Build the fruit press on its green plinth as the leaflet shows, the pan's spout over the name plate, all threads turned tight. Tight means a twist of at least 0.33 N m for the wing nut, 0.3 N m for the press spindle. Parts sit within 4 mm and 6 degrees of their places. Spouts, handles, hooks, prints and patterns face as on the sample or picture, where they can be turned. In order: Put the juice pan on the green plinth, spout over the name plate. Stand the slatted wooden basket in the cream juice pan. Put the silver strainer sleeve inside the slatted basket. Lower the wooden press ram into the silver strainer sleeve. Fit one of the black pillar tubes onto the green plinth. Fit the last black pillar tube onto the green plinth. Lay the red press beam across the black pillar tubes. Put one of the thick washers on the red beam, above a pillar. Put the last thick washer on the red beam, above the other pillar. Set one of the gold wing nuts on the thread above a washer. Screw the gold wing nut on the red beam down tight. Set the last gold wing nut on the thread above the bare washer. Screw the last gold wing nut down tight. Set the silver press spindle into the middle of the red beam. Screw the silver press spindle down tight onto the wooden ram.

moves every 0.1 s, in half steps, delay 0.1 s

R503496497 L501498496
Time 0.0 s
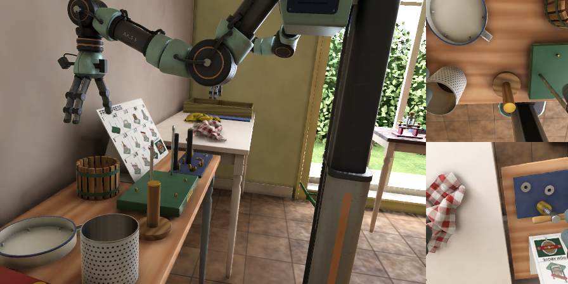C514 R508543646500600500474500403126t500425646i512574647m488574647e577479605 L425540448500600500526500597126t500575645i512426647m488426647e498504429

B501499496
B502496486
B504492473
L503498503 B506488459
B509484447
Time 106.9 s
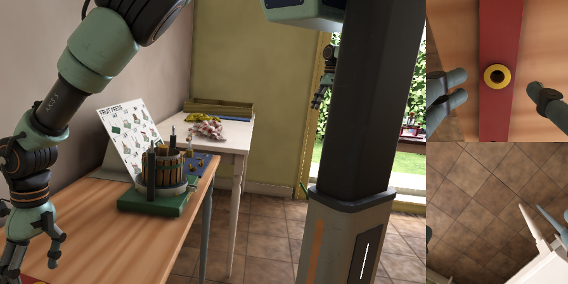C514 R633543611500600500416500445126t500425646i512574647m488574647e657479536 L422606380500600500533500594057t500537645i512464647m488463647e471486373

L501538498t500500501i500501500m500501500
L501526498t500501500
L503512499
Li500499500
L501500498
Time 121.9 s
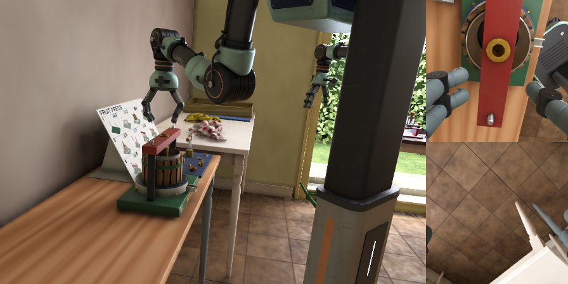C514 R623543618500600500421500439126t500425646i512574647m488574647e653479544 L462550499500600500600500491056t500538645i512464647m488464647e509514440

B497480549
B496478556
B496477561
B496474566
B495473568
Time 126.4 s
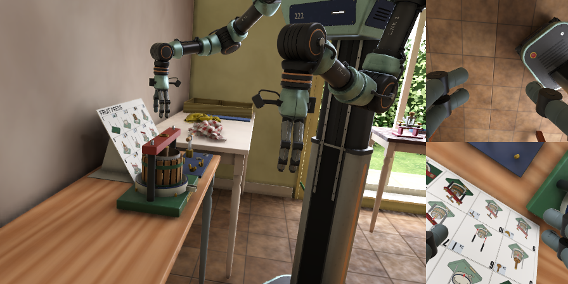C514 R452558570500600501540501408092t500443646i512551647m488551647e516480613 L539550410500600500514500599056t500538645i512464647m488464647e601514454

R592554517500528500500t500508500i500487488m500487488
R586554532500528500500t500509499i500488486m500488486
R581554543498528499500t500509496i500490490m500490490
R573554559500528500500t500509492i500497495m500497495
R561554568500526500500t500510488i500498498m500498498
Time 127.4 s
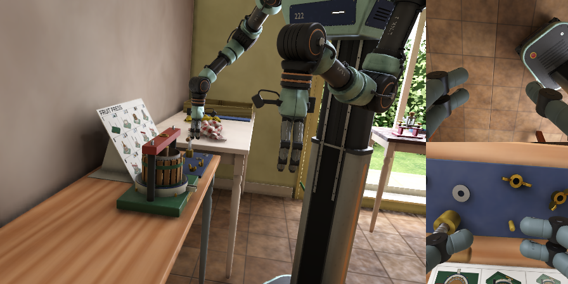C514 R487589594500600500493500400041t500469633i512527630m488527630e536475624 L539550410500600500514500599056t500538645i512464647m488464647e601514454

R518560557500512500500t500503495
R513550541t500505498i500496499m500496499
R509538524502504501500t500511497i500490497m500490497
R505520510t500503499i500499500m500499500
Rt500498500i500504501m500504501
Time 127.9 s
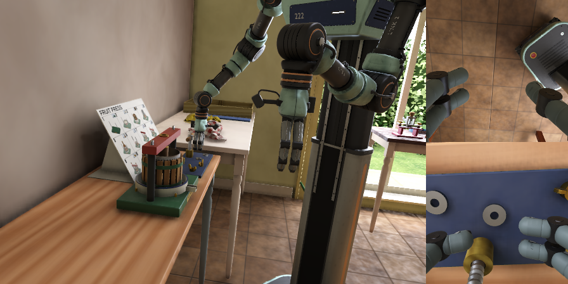C514 R491605607500600500484500401036t500472630i512525630m488525630e542486618 L539550410500600500514500599056t500538645i512464647m488464647e601514454

hold
hold
hold
hold
R503496499
R504496499
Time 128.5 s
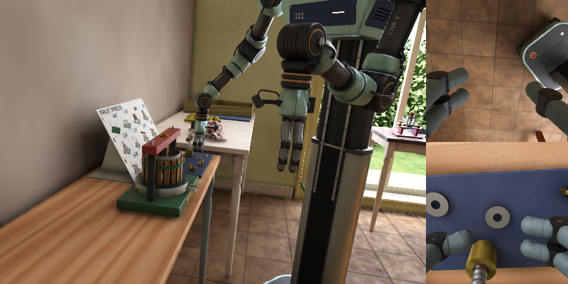C514 R492606608500600500484500401042t500470630i512529630m488529630e542487617 L539550410500600500514500599056t500538645i512464647m488464647e601514454

R504496499
hold
hold
hold
R501518498t500501500i500499500m500499500
R501536498499500502500
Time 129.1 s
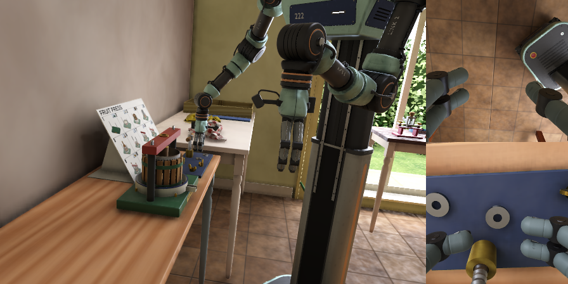C514 R492606608500600500484500401042t500470630i512529630m488529630e543487617 L539550410500600500514500599056t500538645i512464647m488464647e601514454

R501542498
R500538500
R503528499
R503518499
hold
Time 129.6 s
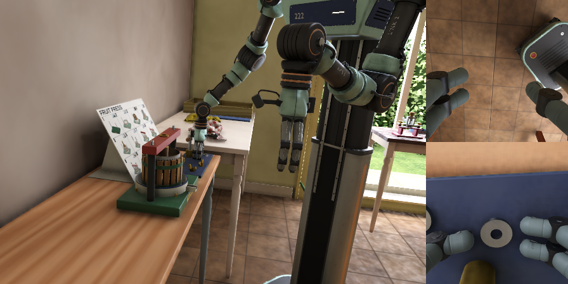C514 R491616608500600500484500401040t500471630i512528630m488528630e542496609 L539550410500600500514500599056t500538645i512464647m488464647e601514454

hold
hold
R504500501t500504500i500496500m500496500
Rt500505500i500495500m500495500
hold
R504500499t500503500i500495500m500495500
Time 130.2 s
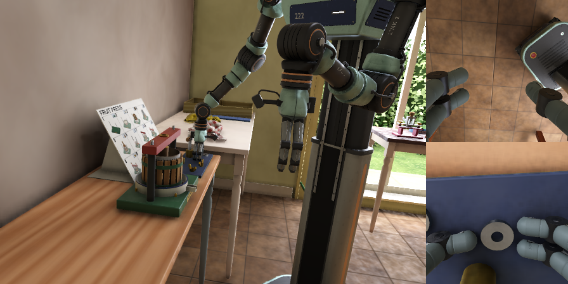C514 R492617608500600500484500401033t500474630i512525630m488525630e542496608 L539550410500600500514500599056t500538645i512464647m488464647e601514454

Rt500502500i500495500m500495500
Rt500502500
Rt500503500i500496500m500495500
Rt500503500i500496500m500495500
Rt500504500i500496500
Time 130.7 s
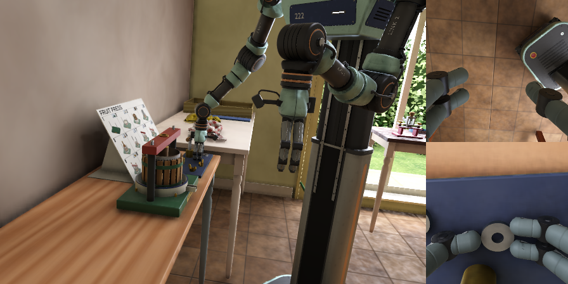C514 R492617608500600500484500401024t500478629i512519630m488518630e542497608 L539550410500600500514500599056t500538645i512464647m488464647e601514454

Rt500499500i500496500m500500501
Rt500501500i500499500m500499500
Rt500503499i500498499m500497499
Ri500499499m500498499
Rt500504499i500497499m500497499
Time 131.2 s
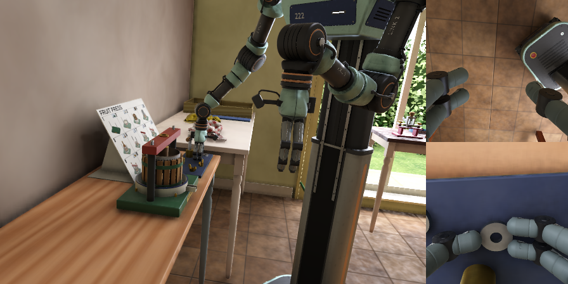C514 R492617608500600500484500401022t500478629i512517630m488517631e542496608 L539550410500600500514500599056t500538645i512464647m488464647e601514454

hold
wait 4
R502492501
R502482501
R503470499
R503462492t500505498i500496499m500496499
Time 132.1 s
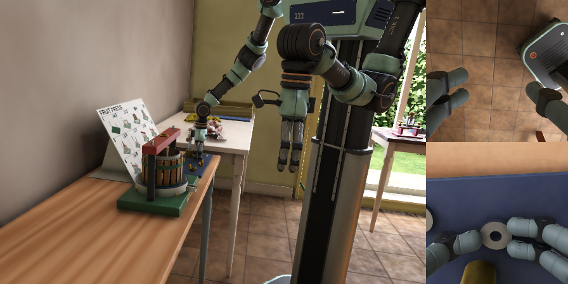C514 R492615608500600500484500401021t500479630i512517631m488516631e542495609 L539550410500600500514500599056t500538645i512464647m488464647e601514454

R505458479
R509460463t500507497i500495498m500495498
R511462444
R512464428t500508496i500493497m500494497
R509460414
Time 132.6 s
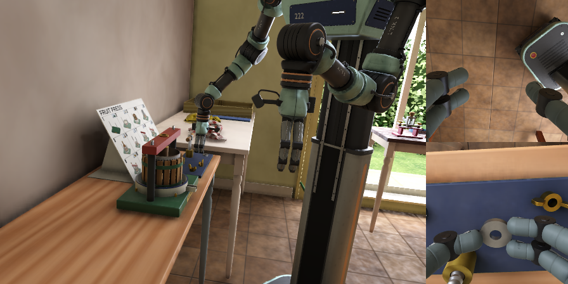C514 R493605598499600500484500401020t500479630i512517631m488516631e545489616 L539550410500600500514500599056t500538645i512464647m488464647e601514454

R507458405
R506454398
R502454395
R500454396
R495454397i500492496m500497499
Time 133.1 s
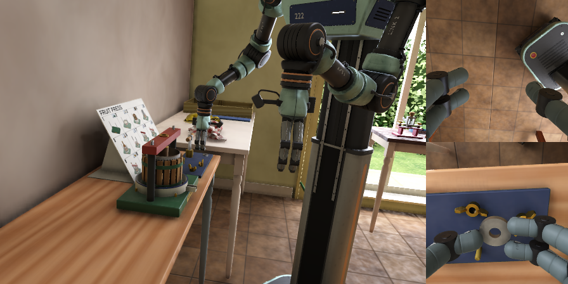C514 R494593572499600500484500401019t500479630i512517631m488514630e548492613 L539550410500600500514500599056t500538645i512464647m488464647e601514454

R492452396
R488454399
R483454397500502500500
R480454398
R478454399
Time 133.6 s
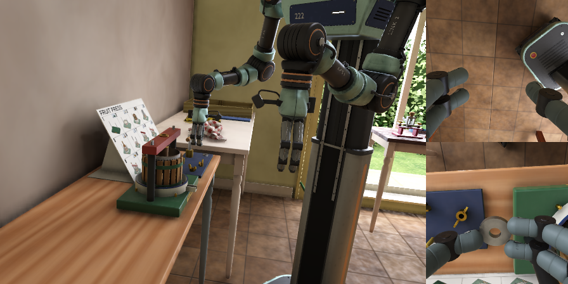C514 R490581544499600500483500401019t500479630i512517631m488514630e551506596 L539550410500600500514500599056t500538645i512464647m488464647e601514454

R473456402
R469454400
R466454403
R462454407
R458454407
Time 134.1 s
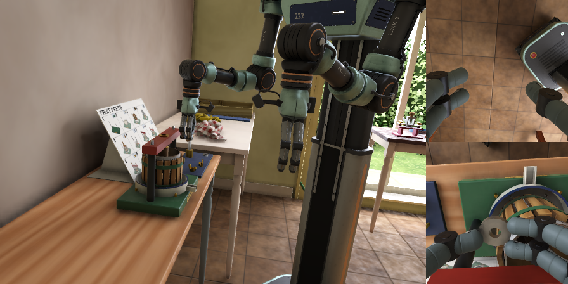C514 R481569517500600500483500401019t500479630i512517631m488514630e547516566 L539550410500600500514500599056t500538645i512464647m488464647e601514455

R452456405
R452460407
R450462413
R452464420
R456472432
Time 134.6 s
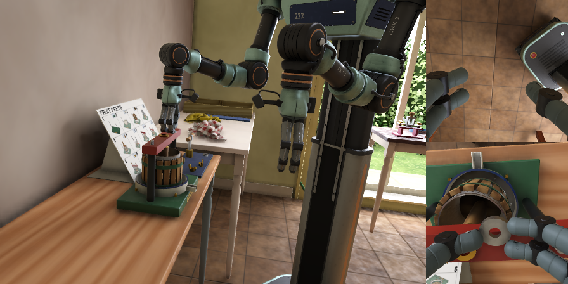C514 R468559492500600500483500401019t500479630i512517631m488514630e534513539 L539550410500600500514500599056t500538645i512464647m488464647e601514455

R461484446m500498500
R468500457
R476516466
R483524477
R489524488
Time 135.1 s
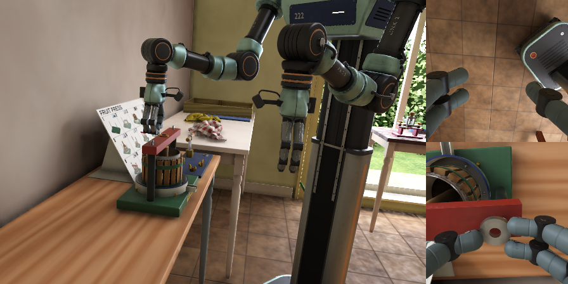C514 R458559479500600501483501401019t500479630i512517631m488514631e523506527 L539550410500600500514500599056t500538645i512464647m488464647e601514455

R497516497
hold
hold
hold
hold
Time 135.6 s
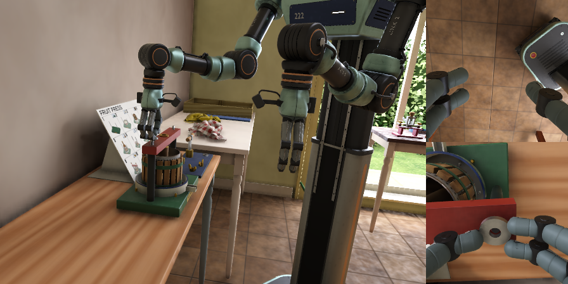C514 R457561478500600500483500401019t500479630i512517631m488514631e522504526 L539550410500600500514500599056t500538645i512464647m488464647e601514455

hold
hold
hold
R501498503
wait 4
R498500499i500491495
R498502499
R499506502
R501508503
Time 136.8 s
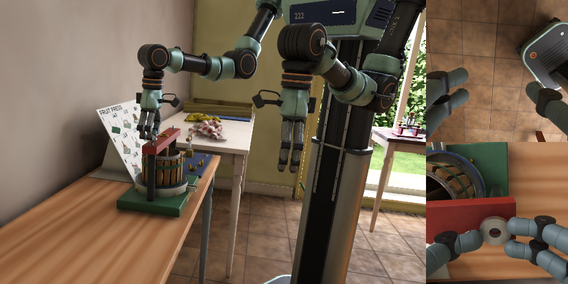C514 R457562478500600500483500401019t500479630i512517631m488514631e521504526 L539550410500600500514500599056t500538645i512464647m488464647e601514455

R501506503
R502506501
R502508501
R501508503
R501506503
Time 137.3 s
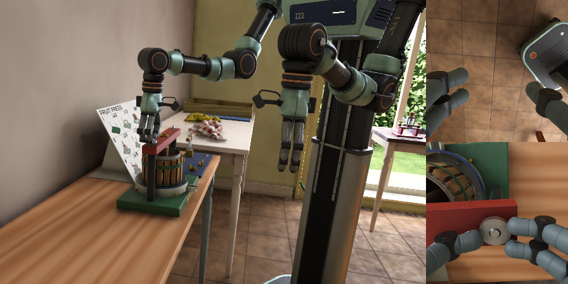C514 R457565478500600500483500401019t500479630i512517631m488514631e521504526 L539550410500600500514500599056t500538645i512464647m488464647e601514455

R501504503
hold
hold
R502500501
hold
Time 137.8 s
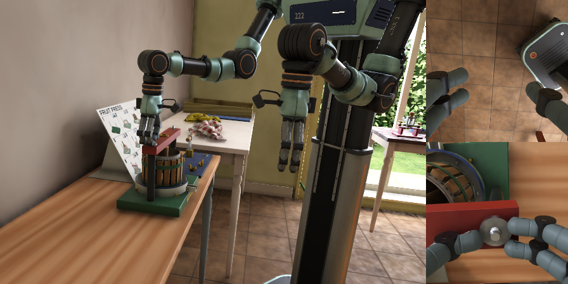C514 R457566478499600500483500401019t500479630i512517631m488514631e521504526 L539550410500600500514500599056t500538645i512464647m488464647e601514455

Rt500504498i500495498m500499500
Rt500500501i500499500m500499500
Rt500498500i500501500m500502500
Rt500497500i500503500m500503500
Rt500495500i500505500m500505500
Rt500492500i500508500m500511500
Rt500493500i500510500m500513500
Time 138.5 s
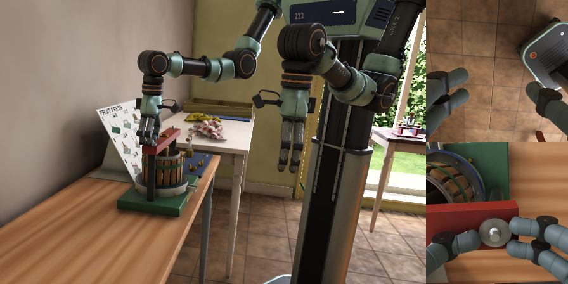C514 R457566478500600500483500401024t500477630i512520631m488516631e521504526 L539550410500600500514500599056t500538645i512464647m488464647e601514455

hold
Ri500504499
hold
hold
hold
R501488503
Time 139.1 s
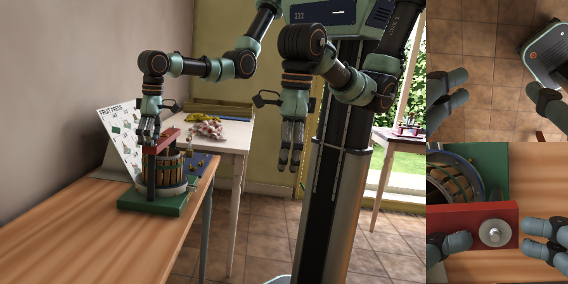C514 R457566478500600500483500401042t500469630i512529630m488529631e521504526 L539550410500600500514500599056t500538645i512464647m488464647e601514455

R501472503
R506462508
R511456518500498500500
R517462531
R523478544501498498500
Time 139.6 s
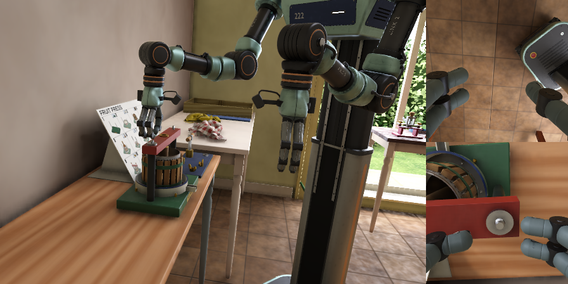C514 R458559480499600500483500401042t500469630i512529630m488529631e522505527 L539550410500600500514500599056t500538645i512464647m488464647e601514455

R528492558501496498500
R537504572500494500500
R540512586500492500500
R545516596500490500500
R545516602500490500500
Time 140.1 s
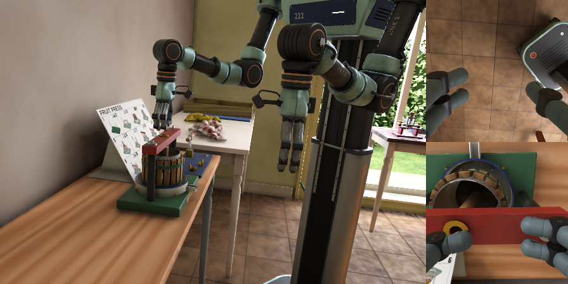C514 R465558496500600500488500401042t500469630i512529630m488529631e531512541 L539550410500600500514500599056t500538645i512464647m488464647e601514455

R545516602501490498500
R541516601501488498500
R538516600500488500500
R536518599500488500500
R533522590501490498500
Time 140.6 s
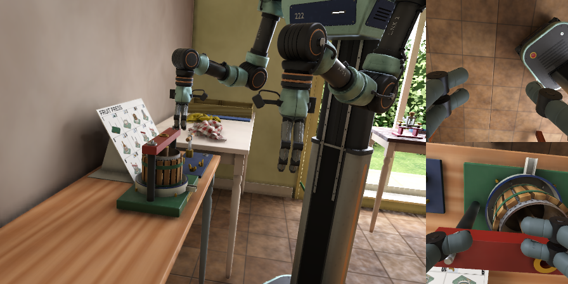C514 R477562524500600500498500400042t500469630i512529630m488529631e539514572 L539550410500600500514500599056t500538645i512464647m488464647e601514454

R531528587501490498500
R532538591500488500500
R531542595500488500500
R531542595500488500500
R529544599500488500500
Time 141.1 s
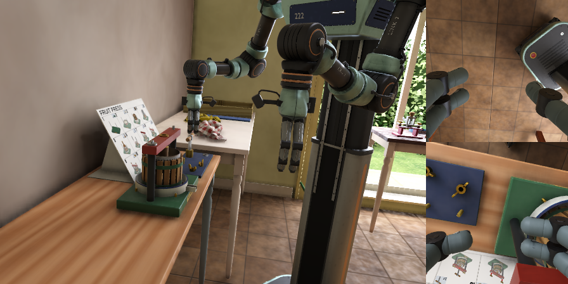C514 R485571548500600500509500400042t500469630i512529630m488529631e542501602 L539550410500600500514500599056t500538645i512464647m488464647e601514454

R527544598500488500500
R526542596500490500500
R524542597500490500500
R523544599500488500500
R523544599500488500500
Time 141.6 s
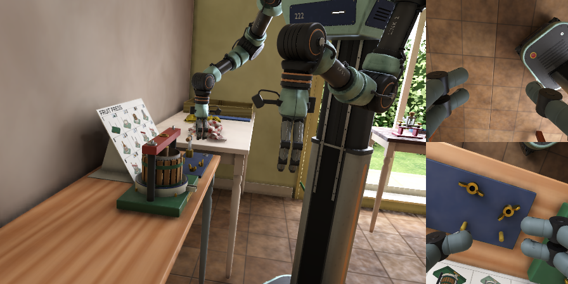C514 R492583575501600500519500402042t500469630i512529630m488529631e541482620 L539550410500600500514500599056t500538645i512464647m488464647e601514454

R521542598500490500500
R521542598500490500500
R519542598499490502500
R517542597499492502500
R514540594502492501500
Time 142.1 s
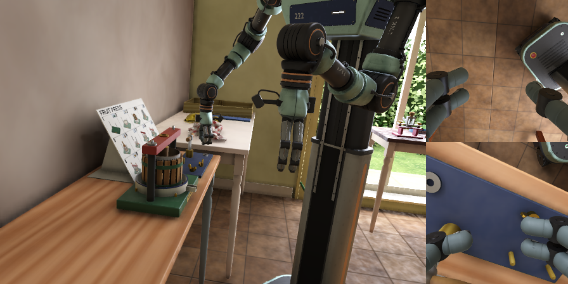C514 R497596602501600499529499404042t500469630i512529630m488529631e542476625 L539550410500600500514500599056t500538645i512464647m488464647e601514454

R514538587502492501500
R511532572500494500500
R507522553
R506512532
R504504514502498501500
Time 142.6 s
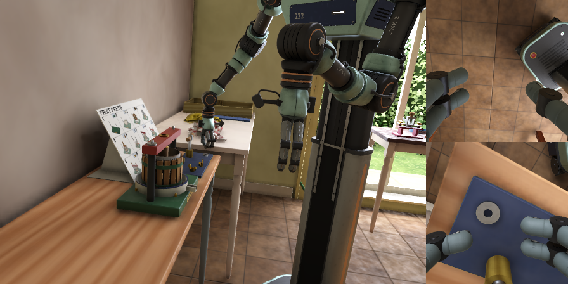C514 R499605623501600499534499406042t500469630i512529630m488529631e544481622 L539550410500600500514500599056t500538645i512464647m488464647e601514454

hold
hold
hold
hold
hold
R503498497
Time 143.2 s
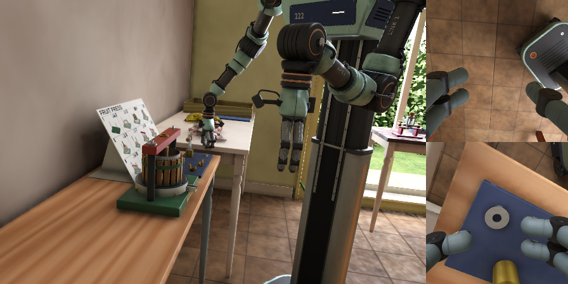C514 R499606625501600500535500406042t500469630i512529630m488529631e544482621 L539550410500600500514500599056t500538645i512464647m488464647e601514454

hold
hold
hold
R501518503t500501499i500499500m500499499
R501536503
R503540499t500501500
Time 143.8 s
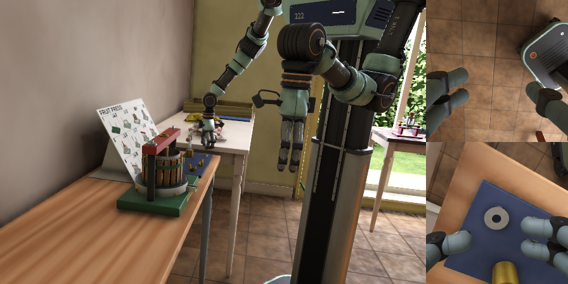C514 R499608625501600500535500406042t500470630i512529630m488529631e544484620 L539550410500600500514500599056t500538645i512464647m488464647e601514454

R503536499
R503526499
R502516501
R502508501
hold
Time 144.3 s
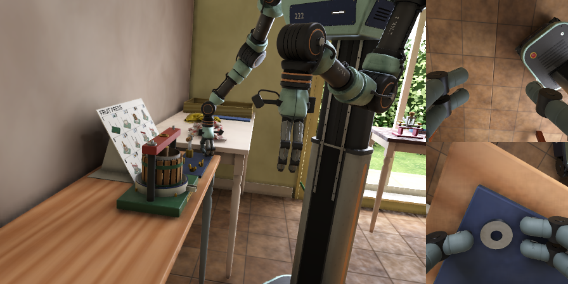C514 R499617625501600500535499406040t500470630i512528630m488528630e543493612 L539550410500600500514500599056t500538645i512464647m488464647e601514454

hold
hold
Rt500505500i500495500m500495500
hold
hold
Rt500503500i500495500m500496500
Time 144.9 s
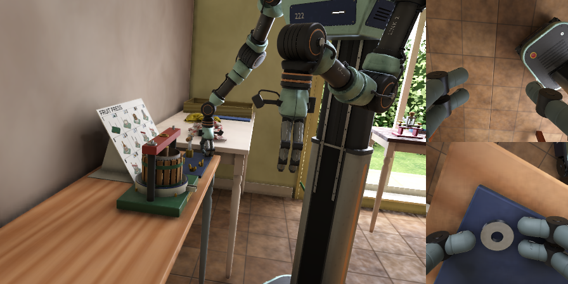C514 R499617625500600500535500406034t500473629i512525630m488525630e543493612 L539550410500600500514500599056t500538645i512464647m488464647e601514454

Ri500496500m500496500
Rt500502500i500496500m500496500
Rt500503500i500496500m500496500
Rt500504500i500496500m500496500
Ri500496501m500496501
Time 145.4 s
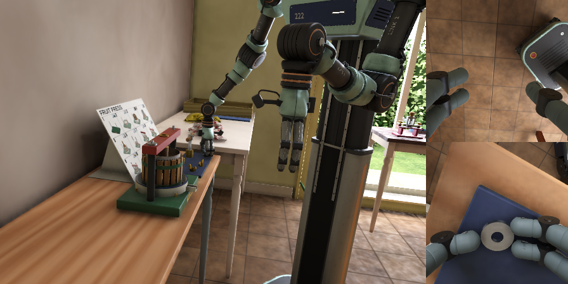C514 R499617625500600500535500406025t500477629i512519630m488520630e543493612 L539550410500600500514500599056t500538645i512464647m488464647e601514454

Rt500501501i500496501m500496501
Rt500500499i500499500m500499500
Rt500503498i500498498
Ri500499498m500499498
Rt500505499i500497499m500497499
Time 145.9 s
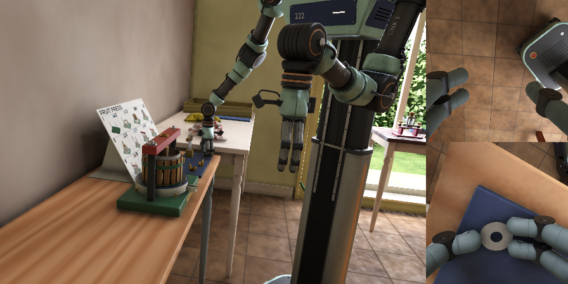C514 R499617625500600500535500406022t500478629i512517631m488517631e543493612 L539550410500600500514500599056t500538645i512464647m488464647e601514454

hold
hold
hold
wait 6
R502492501
R503486499
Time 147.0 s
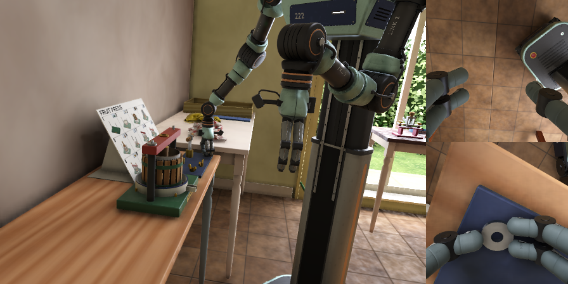C514 R499617625500600500535500406021t500479629i512517631m488518631e543493612 L539550410500600500514500599056t500538645i512464647m488464647e601514454

R502476494
R500468487i500496498m500495498
R502462471t500505498i500495498
R500456451
R497452435t500507496i500494497m500494497
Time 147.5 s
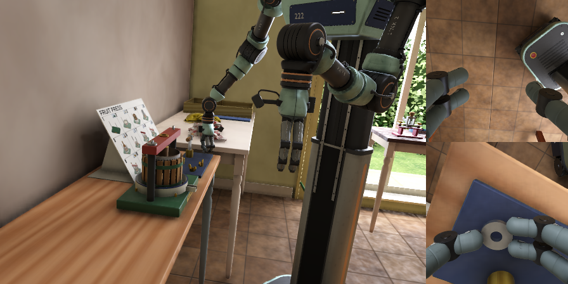C514 R499611622500600500535500406021t500479630i512516631m488517631e545487618 L539550410500600500514500599056t500538645i512464647m488464647e601514454

R493446423499500502500
R490442414
R490438408
R486436406
R481436407
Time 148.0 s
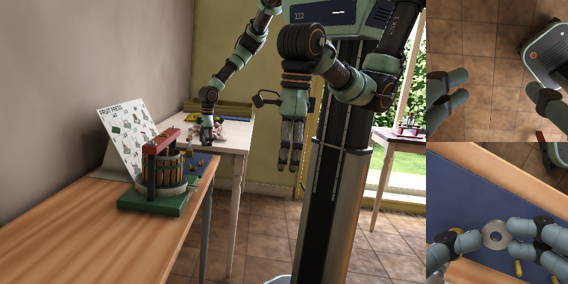C514 R497596601500600500535500406021t500479630i512516631m488517631e543477624 L539550410500600500514500599056t500538645i512464647m488464647e601514454

R477434407
R476436411
R472436410
R471438412
R467436410
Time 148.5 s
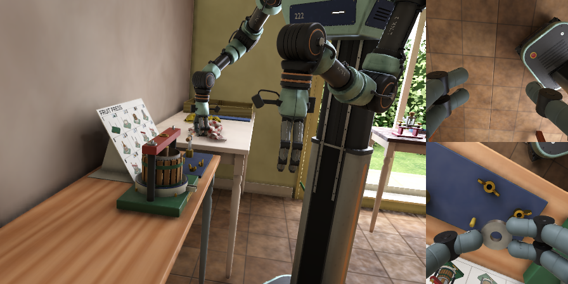C514 R490580577500600500535500406021t500479630i512516631m488517631e536476624 L539550410500600500514500599056t500538645i512464647m488464647e601514454

R463434411
R462436415
R459438418
R460442425
R464450433
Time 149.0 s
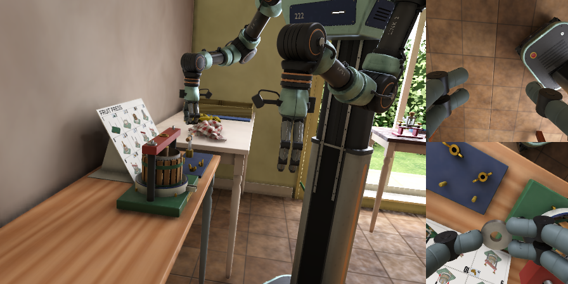C514 R479563553500600500535500406021t500479630i512516631m488517631e532490612 L539550410500600500514500599056t500538645i512464647m488464647e601514454

R468466445
R471482454
R474502459
R478520465
R486526474
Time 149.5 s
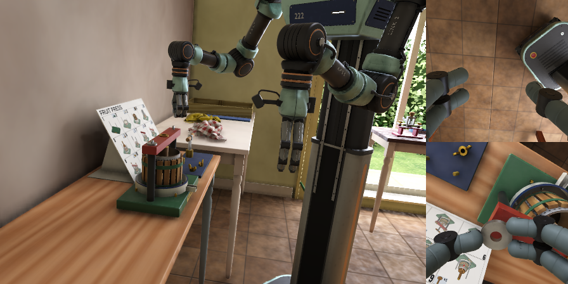C514 R470556539500600500535500406021t500479630i512516631m488517631e528503593 L539550410500600500514500599056t500538645i512464647m488464647e601514455

R494524487
R499514496
hold
hold
hold
